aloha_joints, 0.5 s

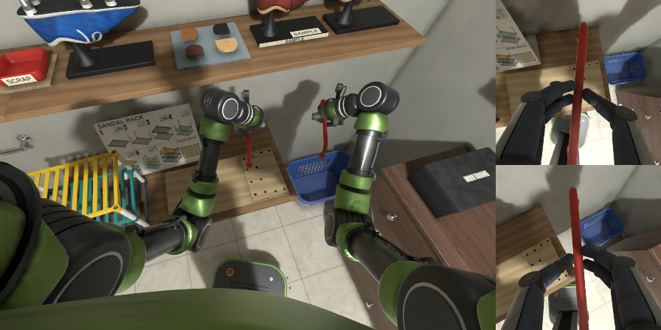R joints 4 23 107 41 -104 95, 644 -184 399, 45 -3 -89, 1 -100 4, 8, tips 0 -13 145, 12 11 146, -12 12 146. L joints -13 14 123 28 -98 118, 563 82 405, 41 7 -91, 17 -99 0, 8, tips 0 13 145, 12 -12 146, -12 -12 146. Torso joints 816. Base. Camera 94 17 985, 49 7 -87, 15 -99 0
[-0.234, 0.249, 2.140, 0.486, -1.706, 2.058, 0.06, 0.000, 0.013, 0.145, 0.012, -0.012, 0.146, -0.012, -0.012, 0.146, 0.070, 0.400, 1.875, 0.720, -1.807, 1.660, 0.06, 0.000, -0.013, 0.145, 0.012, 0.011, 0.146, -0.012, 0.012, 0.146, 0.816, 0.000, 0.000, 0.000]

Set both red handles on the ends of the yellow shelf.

[-0.219, 0.242, 2.151, 0.498, -1.710, 2.053, 0.00, 0.000, 0.001, 0.140, 0.012, 0.000, 0.141, -0.012, -0.002, 0.142, 0.056, 0.398, 1.885, 0.710, -1.808, 1.671, 0.00, 0.000, -0.002, 0.140, 0.012, 0.001, 0.142, -0.012, 0.001, 0.142, 0.816, -0.010, 0.015, 0.015]
